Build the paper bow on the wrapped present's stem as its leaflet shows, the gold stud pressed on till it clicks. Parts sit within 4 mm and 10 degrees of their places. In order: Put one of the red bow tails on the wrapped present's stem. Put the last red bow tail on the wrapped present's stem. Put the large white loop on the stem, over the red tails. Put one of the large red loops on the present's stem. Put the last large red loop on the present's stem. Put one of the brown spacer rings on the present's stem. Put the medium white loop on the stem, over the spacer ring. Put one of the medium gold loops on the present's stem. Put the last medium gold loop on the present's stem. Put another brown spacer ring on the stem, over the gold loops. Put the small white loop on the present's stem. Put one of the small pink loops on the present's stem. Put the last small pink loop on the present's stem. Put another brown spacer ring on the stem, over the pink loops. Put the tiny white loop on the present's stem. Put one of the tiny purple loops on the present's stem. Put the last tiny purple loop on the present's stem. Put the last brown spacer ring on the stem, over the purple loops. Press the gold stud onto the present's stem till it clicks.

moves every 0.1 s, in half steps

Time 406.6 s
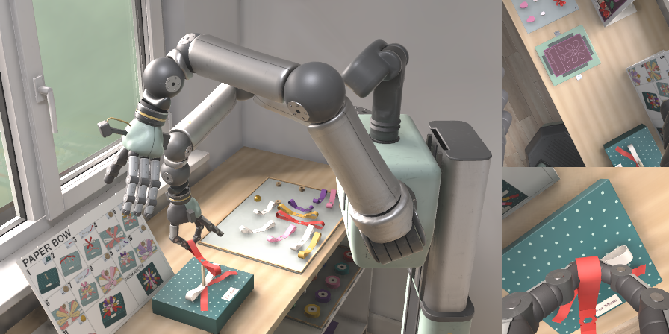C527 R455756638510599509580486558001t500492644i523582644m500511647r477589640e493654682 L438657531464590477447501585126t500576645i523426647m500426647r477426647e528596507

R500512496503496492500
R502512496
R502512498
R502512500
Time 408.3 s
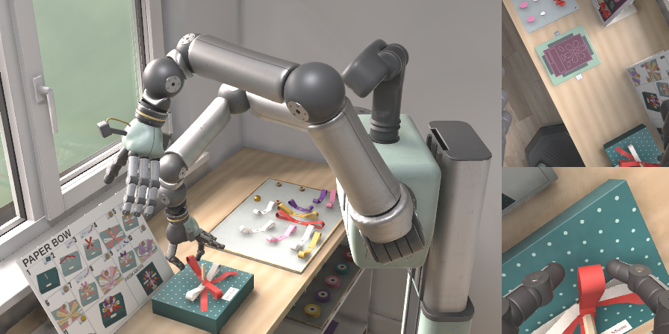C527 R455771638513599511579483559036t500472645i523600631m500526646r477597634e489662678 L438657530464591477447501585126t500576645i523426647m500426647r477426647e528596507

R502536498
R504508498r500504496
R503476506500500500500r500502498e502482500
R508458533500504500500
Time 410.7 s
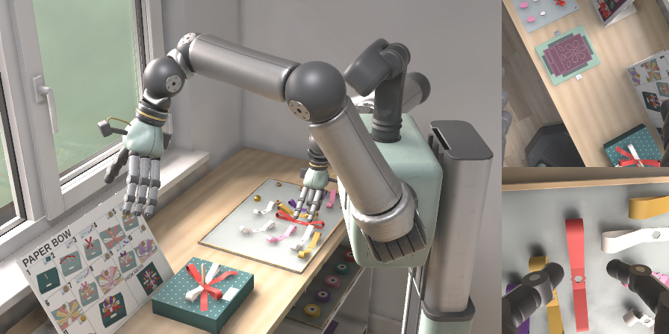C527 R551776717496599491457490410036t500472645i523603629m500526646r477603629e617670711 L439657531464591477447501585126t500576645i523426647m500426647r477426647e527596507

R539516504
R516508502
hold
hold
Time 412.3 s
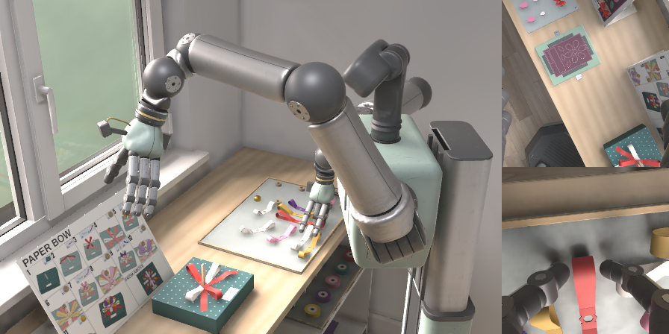C527 R554787714496600491455490411026t500477645i523601631m500521647r477602629e618673710 L438657531464590477447501585126t500576645i523426647m500426647r477426647e527597507

Rt500503500m500496500
Rt500504500
Rt500504500m500495500
Rt500504500m500495500
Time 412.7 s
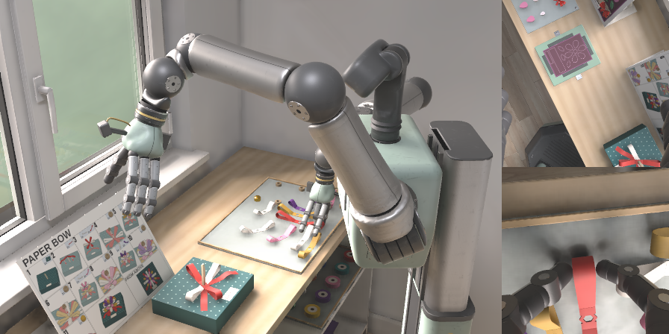C527 R554787715496600491455490411018t500480645i523601631m500516647r477603629e618673710 L438657531464590477447501585126t500576645i523426647m500426647r477426647e527597507

Rt500504500m500495500
Rt500504500m500495500
Rt500504500m500495500
Rt500504500m500495500
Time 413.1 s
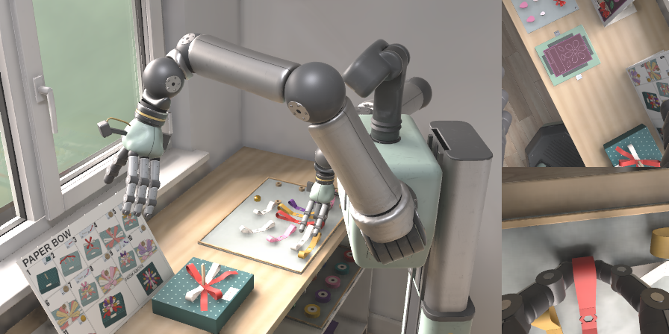C527 R554787715496600491455490411009t500485645i523601631m500511647r477603629e618673710 L438657531464591477447501585126t500576645i523426647m500426647r477426647e527597507

Rt500504500m500495500
Rt500504500m500495500
Rt500504501m500498500
Rt500501499m500496498r500500501
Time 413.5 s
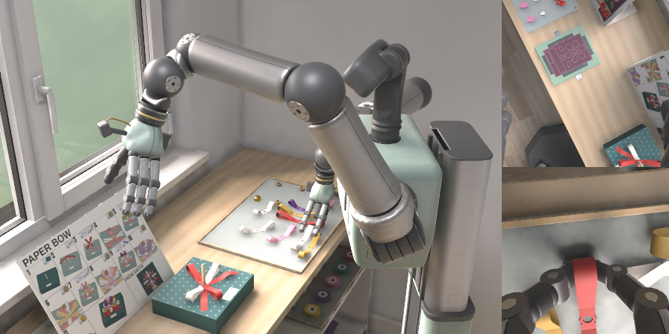C527 R554787715496600491455490411004t500488645i523601631m500509648r477603629e618673710 L438657531464590477447501585126t500576645i523426647m500426647r477426647e527597507

Rt500505498i500500499m500489495r500497503
Rt500508496i500497503m500483492r500494505
R502492498t500509495i500494505m500483491r500492507
R502478498t500510496i500493505m500483491r500493506
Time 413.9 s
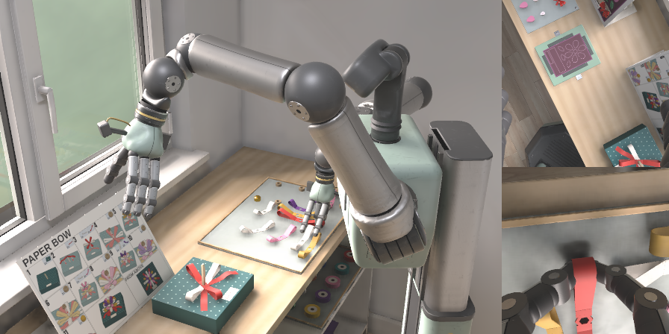C527 R554787715496600491455490411001t500489644i523597634m500507647r477596635e618673710 L438657531464590477447501585126t500576645i523426647m500426647r477426647e527597507

R487462493i500493505r500495504
R462450486r500496503
R433448477500496500500i500494504r500497502e463500528
R408454466500490500500e434510543
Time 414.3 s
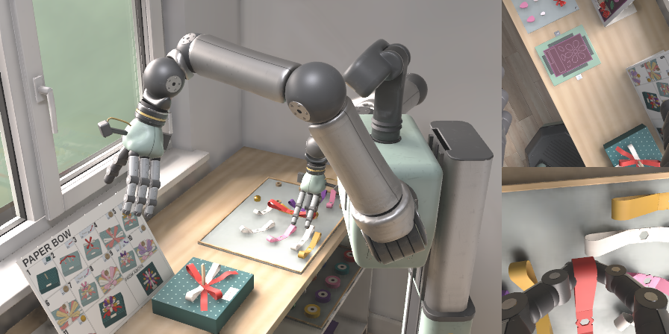C527 R544776711495600491457490410000t500489644i523589640m500507647r477590639e615671713 L439657530464590477447501585126t500576645i523426647m500426647r477426647e527597507

R391462456500486500500e405510555
R388470450500484500500i500497502r500498501e389512552
R391478441500482500500e380512545
R398484435500482500500r500497502e377510535
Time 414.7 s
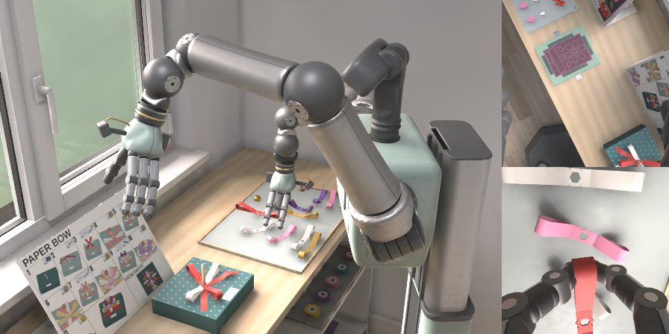C527 R519771700497600491469491405000t500489644i523585642m500507647r477588641e592674723 L438657531464590477447501585126t500576645i523426647m500426647r477426647e527596507

R401488426500482500500i500500499r500496502
R405490418500482502500
R414488409500482502500i500499500r500498501
R423480404498482500500i500495502r500497501
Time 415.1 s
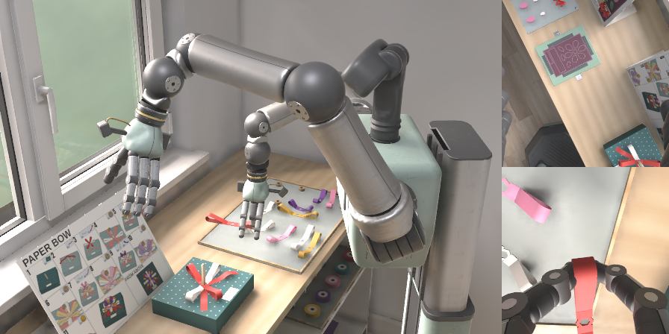C527 R499768682497600491482491402000t500489644i523584642m500507647r477584643e563674727 L438657531464590477447501585126t500576645i523426647m500426647r477426647e527596507

R435466400498482500500
R447452399500484502500i500495503r500497501
R459444396500482502500i500496502r500496502
R466446389500482500500e389472460
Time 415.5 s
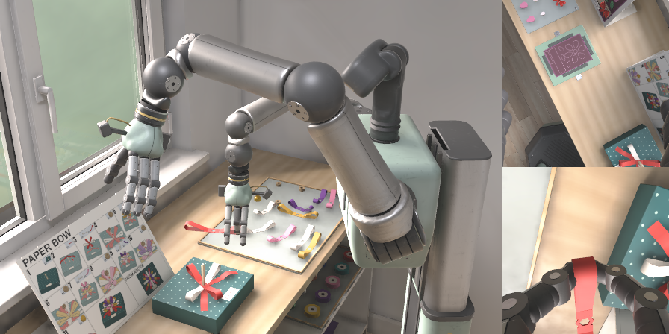C527 R488758660498600491495491401000t500489644i523578645m500507647r477580644e538673722 L438657531464590477447501585126t500576645i523426647m500426647r477426647e527596507

R473460382500482500500e384450446
R481474379500482500500e386436432
R489484380498484500500e398446427
R499494398498490500500e418474428
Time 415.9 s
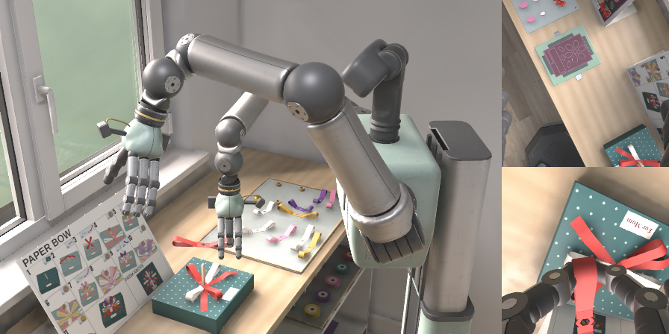C527 R484753638499600491506491401000t500489644i523577645m500507647r477578645e514661708 L438657530464591477447501585126t500576645i523426647m500426647r477426647e527596507

R503500419
R504508447
R503510474
hold
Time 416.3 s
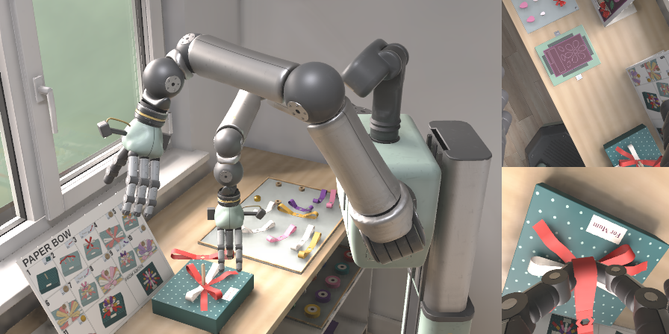C527 R484755625499600491508491401000t500489644i523577645m500507647r477578645e504660699 L438657530464591477447501585126t500576645i523426647m500426647r477426647e527596507

hold
hold
hold
R502502498498496500500
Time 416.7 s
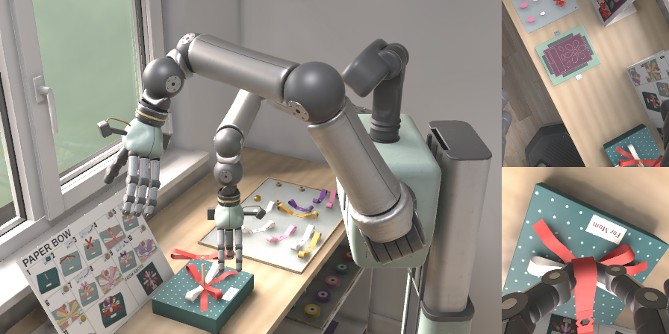C527 R484755625499600490508490401000t500489644i523577645m500507647r477578645e504660699 L438657531464590477447501585126t500576645i523426647m500426647r477426647e527596507

R502508498494494499500
R502510498490494497500
R502510500490494497500
R502510500
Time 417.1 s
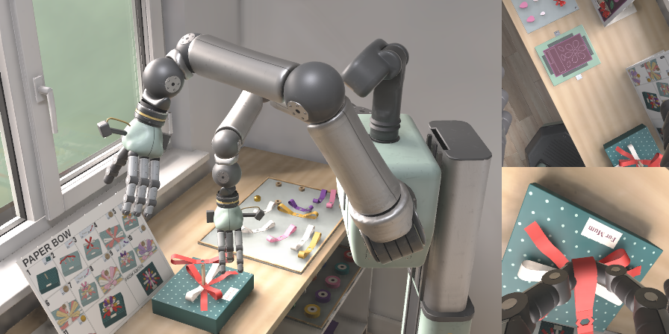C527 R484757625501599484512484402000t500489644i523577645m500507647r477578645e507663702 L438657531464591477447501585126t500576645i523426647m500426647r477426647e527596507

R502512500
R502512498
R502512498
R504510498
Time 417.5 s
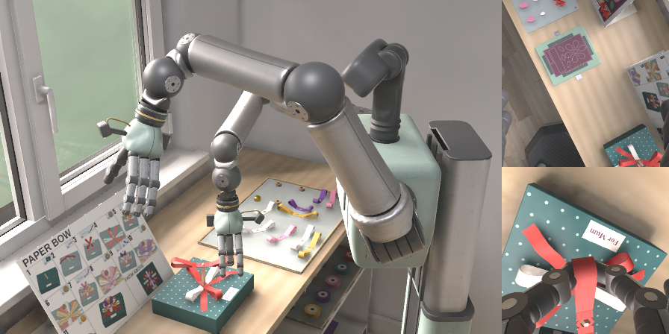C527 R484760625502599484513484402000t500490644i523577645m500507647r477578645e506665702 L438657530464591477447501585126t500576645i523426647m500426647r477426647e527596507

R504508500
R502504500
hold
hold
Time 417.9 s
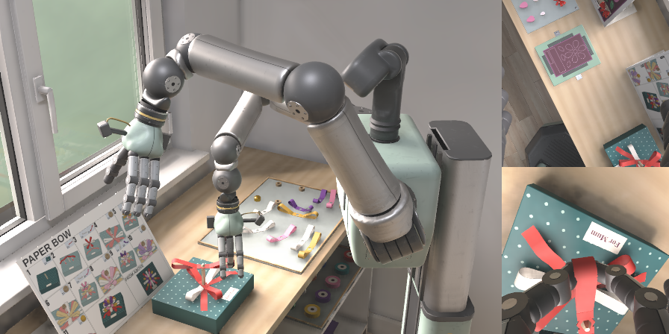C527 R484762625502599484513484402000t500490644i523577645m500507647r477578645e506666702 L438657531464591477447501585126t500576645i523426647m500426647r477426647e527596507

Rt500508497i500501499
R502502498t500502499i500507497m500491495r500506497
R502510498t500492500i500514492m500506498r500517490
R502522500t500484501i500522486m500517500r500518489
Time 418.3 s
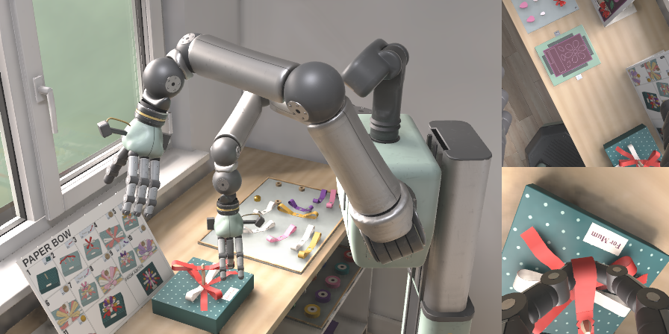C527 R484763625501599484513484402004t500487643i523586641m500509645r477588640e506666702 L438657531464591477447501585126t500576645i523426647m500426647r477426647e527596507

R502536500t500483502i500519487m500519501
R502548498t500487501r500512491
R502548500t500494500m500506500
R502538500t500498500
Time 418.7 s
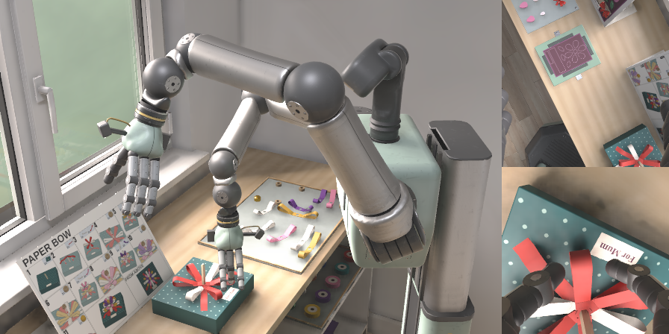C527 R484773625502599484513484402035t500473645i523602629m500525647r477602630e505672701 L438657531464591477447501585126t500576645i523426647m500426647r477426647e527596507

R502508498
R500482502e502484502
R496468523500498500500
R494466541
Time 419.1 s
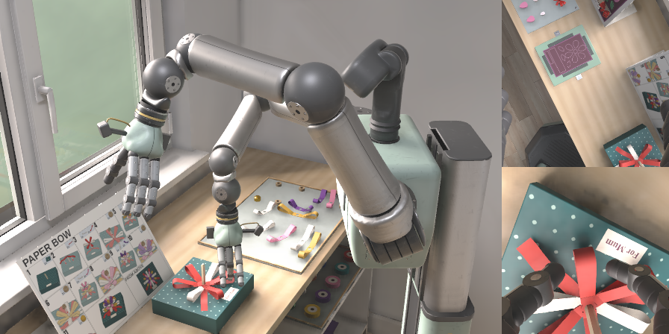C527 R483770628502599484514484402035t500473645i523602629m500525647r477602630e506670702 L438657530464591477447501585126t500576645i523426647m500426647r477426647e528596507

R496472539500498500500
R497482526500498500500
R499492512
R500496502
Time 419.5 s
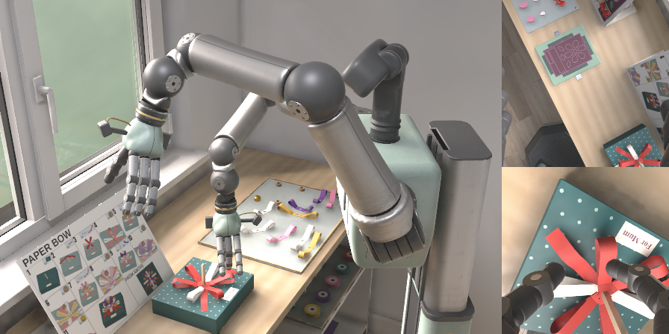C527 R482767633502599484514483402035t500473645i523602629m500525647r477602630e511668707 L438657531464590477447501585126t500576645i523426647m500426647r477426647e527596507

hold
hold
hold
Rt500493502m500507502
Rt500477505m500522504
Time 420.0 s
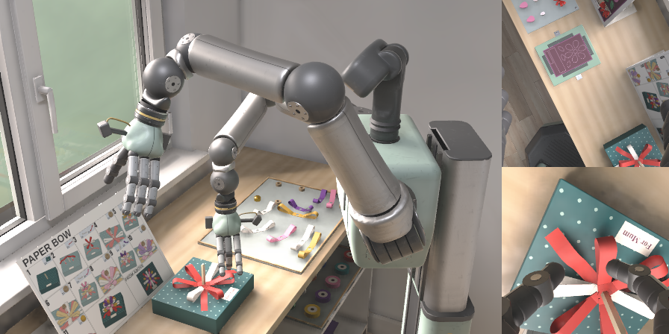C527 R482767633502599484514484402037t500472645i523602629m500527647r477602630e511668706 L438657531464590477447501585126t500576645i523426647m500426647r477426647e527596507

Rt500461503m500538502
Rt500462499m500540498
Rt500469495m500528496
hold
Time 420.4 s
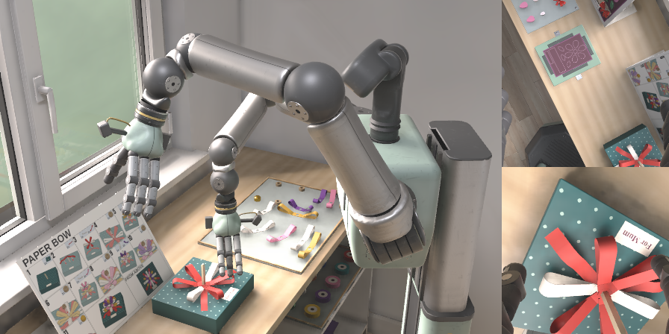C527 R482767633502599484514484402118t500434648i523602629m500569648r477602630e511668706 L438657531464591477447501585126t500576645i523426647m500426647r477426647e527596507

hold
Rm500502499
R502498500t500500499m500499499
R501498508t500504500m500495500
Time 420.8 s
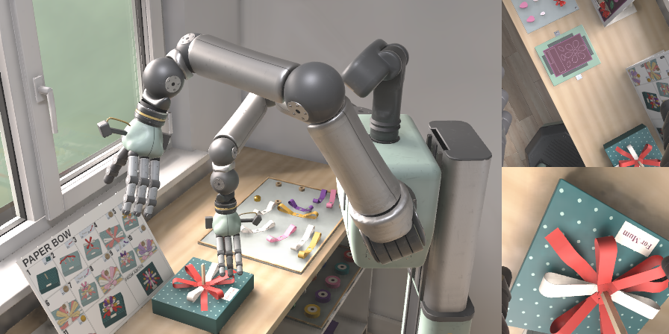C527 R482767633502599484514484402126t500426645i523602629m500573647r477602630e511668706 L438657531464591477447501585126t500576645i523426647m500426647r477426647e527596507

R498496518t500507500m500492500
R496496537500496500500t500510500m500491500
R494496555500492502500t500511500m500490500
R492498575502486502500t500509500m500490500
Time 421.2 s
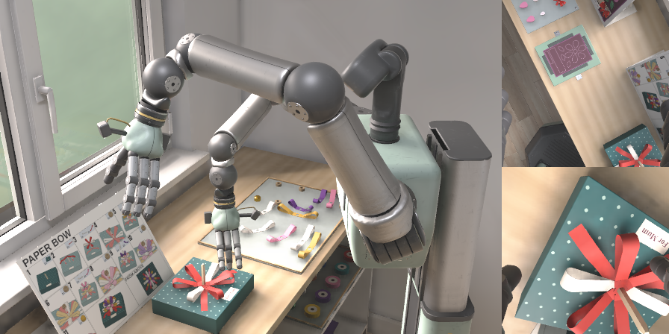C527 R481766641502599484517484403109t500436646i523602629m500562647r477602630e517668711 L438657530464591477447501585126t500576645i523426647m500426647r477426647e527596507

R492500589502478502500t500507500m500489500e545496527
R494500597502470502500t500506499m500489500e545492525
R495500599504464502500t500506499m500489500
R498502597504462502500t500507499m500489495
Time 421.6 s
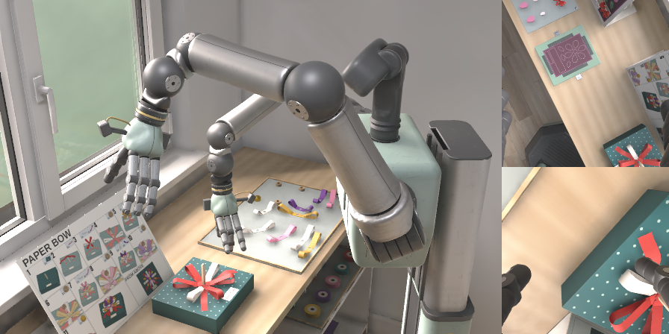C527 R479766659505599485534485407090t500443645i523602629m500551647r477602630e527667717 L438656531464590477447501585126t500576645i523426647m500426647r477426647e527596507

R501504600504460502500t500508500m500488491
R505502598504462504500t500508500m500489487
R509502600504462504500t500509497m500490488
R513504597504462504500t500509494m500491492
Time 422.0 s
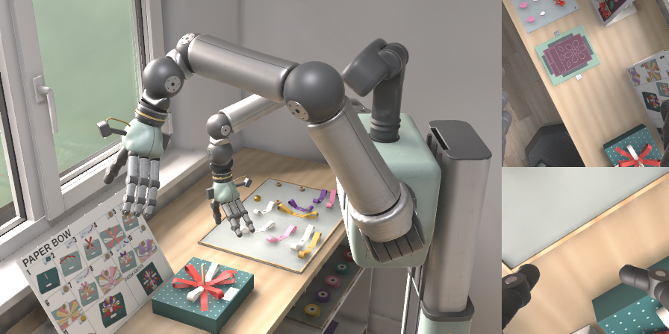C527 R480768684508599490563487423064t500452645i523602629m500533634r477602630e536669721 L438657531464591477447501585126t500576645i523426647m500426647r477426647e527596507

R515504597504460504500t500509491m500496496
R520506596504460504500t500509489m500497499
R525506598504460504500t500509489
R530506595504462504500t500509492
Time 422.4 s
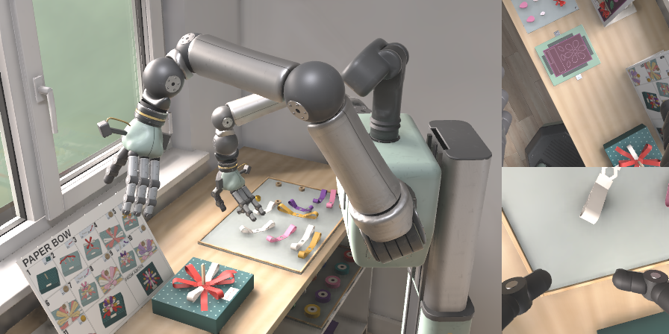C527 R483769703508599493581490442048t500463635i523602629m500529630r477602630e545671724 L438657531464591477447501585126t500576645i523426647m500426647r477426647e527596507

R534506593504462504500t500503501m500494498r500499500
R542506592502460504500t500495504m500499500r500500499
R548508589502460504500t500498499
R551508585503462506500t500502497m500502501
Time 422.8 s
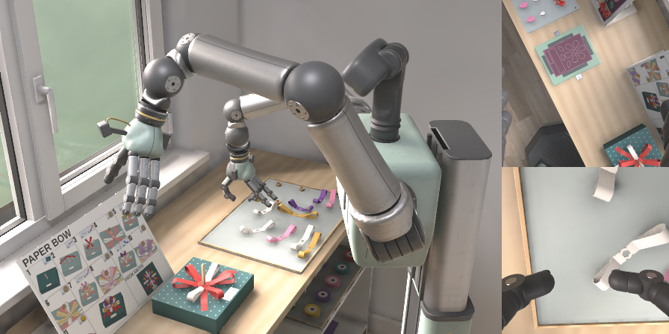C527 R492771726507600497595492471043t500466632i523602629m500526630r477599633e555673726 L438657531464591477447501585126t500576645i523426647m500426647r477426647e527596506

R557510584505462506500t500505497
R563510580502460504500
R566510573502462504500
R570514569502466504500r500504496
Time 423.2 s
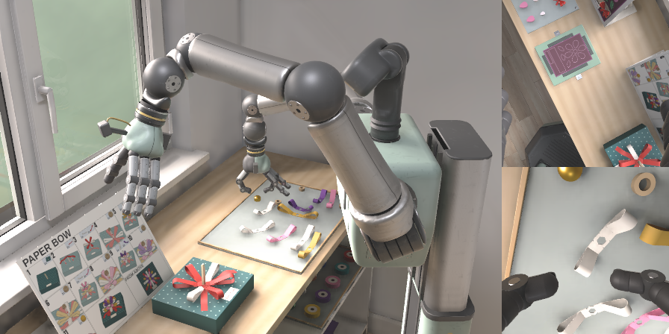C527 R503774742505600499600495497040t500470629i523602629m500527630r477598633e568675727 L439657531464591477447501585126t500576645i523426647m500426647r477426647e527596506

R571516563502472504500
R564516549502482502500
R552516537502490502500
R533514523r500504496
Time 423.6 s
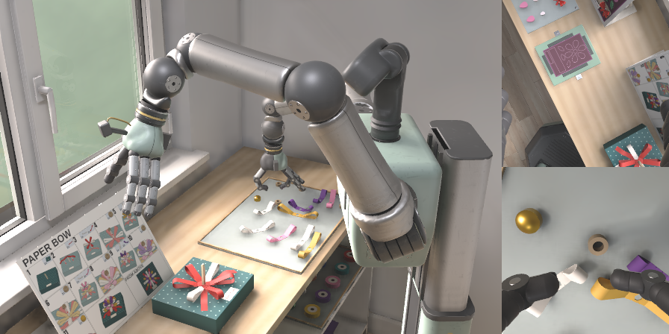C527 R517778754504600500599496514039t500470629i523602629m500527630r477598633e577676726 L439657531464590477447501585126t500576645i523426647m500426647r477426647e527596506

R519512510
R506506501
hold
R502498498r500504496
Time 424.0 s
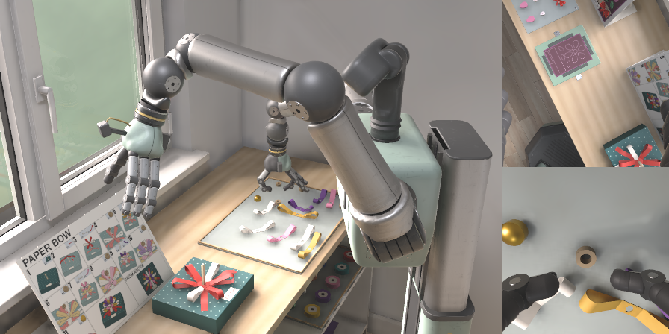C527 R520780757503600501599497515039t500470629i523602629m500527630r477597634e578676726 L438657531464591477447501585126t500576645i523426647m500426647r477426647e527596507

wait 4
Rr500504496
R502496496
hold
R502498498
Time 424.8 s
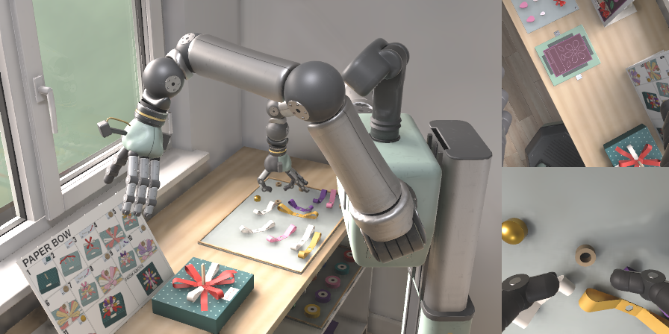C527 R520780757503600501599497515039t500470629i523602629m500527630r477597634e578676726 L438657531464590477447501585126t500576645i523426647m500426647r477426647e527596507

Rr500504497
R502504498t500504500m500497500r500506495
R504516496t500506500m500495500
R505532493
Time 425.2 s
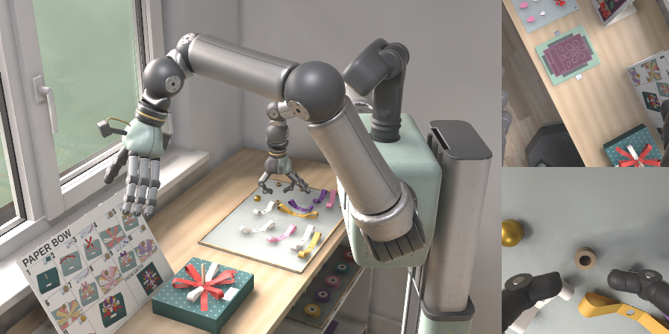C527 R521783756503600501599497515032t500474629i523602629m500524630r477602630e577676726 L438657531464591477447501585126t500576645i523426647m500426647r477426647e527596507

R506544495t500501499m500498499r500501499
R504544498t500505497i500498502m500492496r500498502
R502532498t500501500i500500499m500499501r500500499
R502518498t500501500i500500499m500497500r500500499
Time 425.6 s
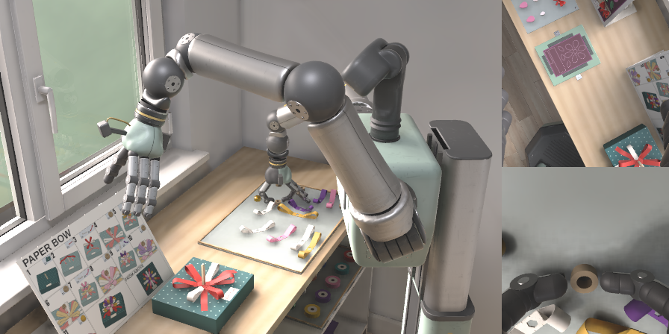C527 R521792756503600501599496515025t500477628i523601631m500519629r477601631e573676727 L438657531464591477447501585126t500576645i523426647m500426647r477426647e527596507

Ri500502498m500503502r500501499
Ri500502498
Rt500499501r500503498
Ri500504496r500504497
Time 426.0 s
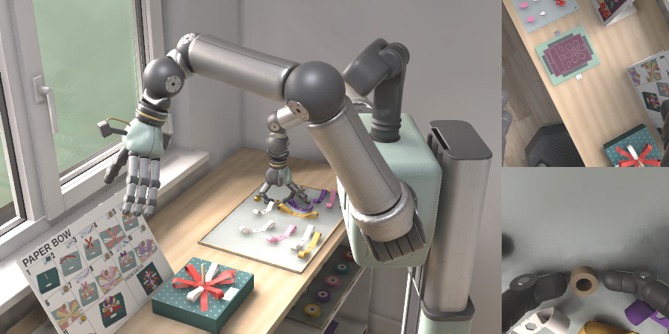C527 R521792756503600501599497515027t500477629i523599632m500521630r477601631e573676727 L438657531464590477447501585126t500576645i523426647m500426647r477426647e527596506

Rt500504500i500504497m500497500r500502498
Rt500505500m500495500
Rt500505500
Rt500504500m500495500
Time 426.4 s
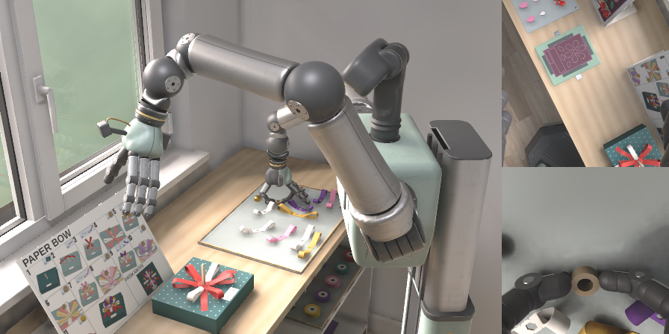C527 R521792756503600501599497515020t500480629i523602630m500518631r477600631e573676727 L438657531464591477447501585126t500576645i523426647m500426647r477426647e527596507

Rt500498500m500499500
Rt500500499i500498502m500497498r500501499
Ri500494505m500495497r500498502
Rt500502499m500496498r500495504
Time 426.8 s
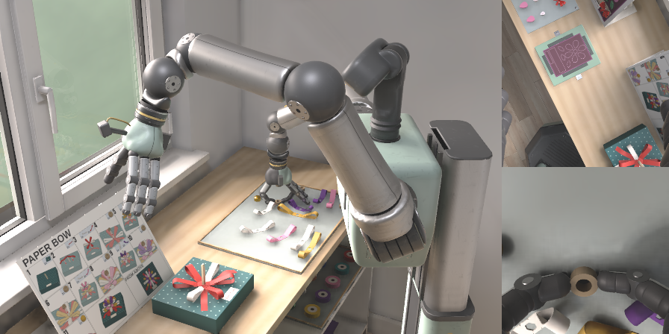C527 R521792756503600501599497515019t500480628i523599632m500516630r477599633e573676727 L438657531464590477447501585126t500576645i523426647m500426647r477426647e527596507

R502490498t500503499i500494505m500496499r500494504
R502478498i500494505r500494504
R489464491i500494505m500496499r500494504
R465448478t500503499r500493504
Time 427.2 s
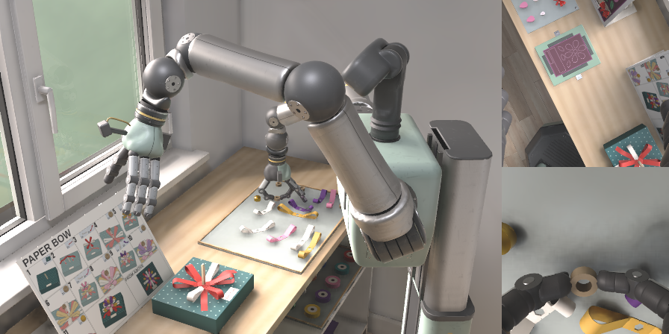C527 R520788755503600501599497515018t500480628i523594637m500516630r477592637e575676726 L438657531464590477447501585126t500576645i523426647m500426647r477426647e527596507

R441444460500502500500i500499501m500497499r500493504
R420452444500506500500t500502499i500502499r500497502
R406460430500510500500
R405464422500514498500t500502500i500502498r500502499
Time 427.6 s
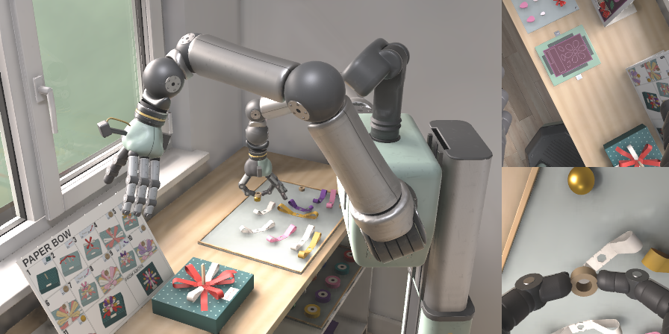C527 R501777742503600501600497509018t500481628i523593637m500516630r477587640e567675727 L438657531464591477447501585126t500576645i523426647m500426647r477426647e527596507

R412466415500516500500
R418466410500516500500t500502499i500499500
R423468404498516500500t500503498i500496503m500495498r500499501
R429470399498516500500t500504498i500493504r500497502
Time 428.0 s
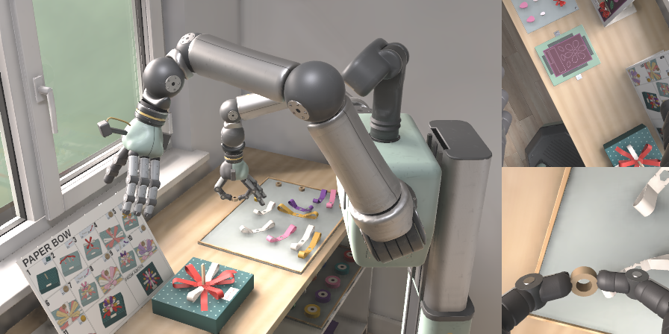C527 R483770722503600501600497497018t500481628i523592638m500516630r477588640e552673726 L438657531464590477447501585126t500576645i523426647m500426647r477426647e527596506

R439472398500514500500i500493504r500496502
R442472392500514500500t500503499
R452476387500516500500i500496502r500497501e429488477
R459476382500516500500e426478470
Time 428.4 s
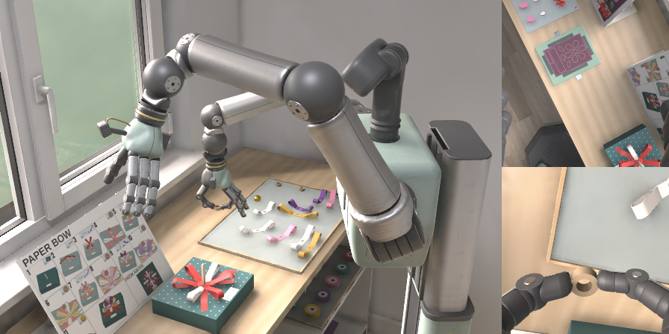C527 R472766702503600501599498487017t500481628i523585641m500516630r477584642e537671721 L438657531464590477447501585126t500576645i523426647m500426647r477426647e527596507

R465476381500516500500e426466468
R471478380500516500500e425468462
R478480376500516500500i500498501r500499501e422464452
R486482375500514498500e424470448
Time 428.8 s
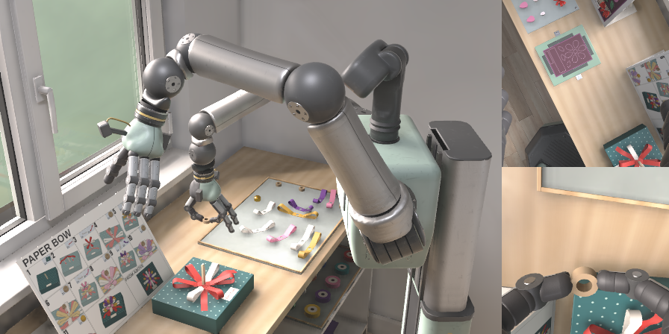C527 R465761676502600502597498475017t500481628i523583642m500516630r477583642e521664713 L438657531464590477447501585126t500576645i523426647m500426647r477426647e528597507

R491482376500514500500e430480447
R497486376500516500500e429476437
R503488375500516500500e430470429
R506488373500514500500
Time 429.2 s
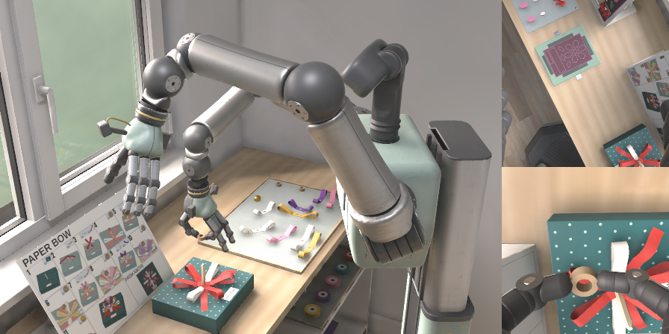C527 R464758645502600503593499463017t500481628i523582643m500516630r477582643e505658699 L438657531464590477447501585126t500576645i523426647m500426647r477426647e528596507

R511492382500512498500
R513498396
R511502416498504500500
R508508447r500501500
